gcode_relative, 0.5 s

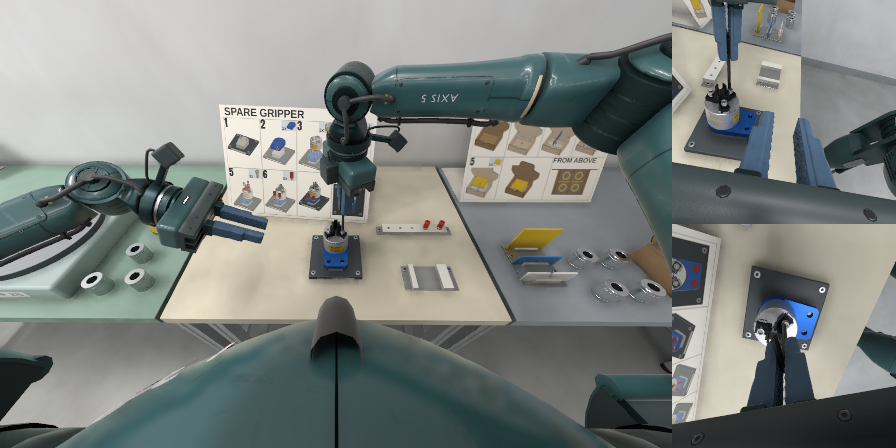R 440 -17 1031, 0 1 -100, -90 -43 0, 4. L 351 131 1062, -2 -92 -39, -100 2 0, 20. Base. Head 0 48. Camera 108 0 1346, 67 0 -74, 0 -100 0

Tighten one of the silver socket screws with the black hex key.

T1 G91 G1 X0.8 Y3.0 Z-0.6 A-0.1 B-0.4 C63.0 S0.0
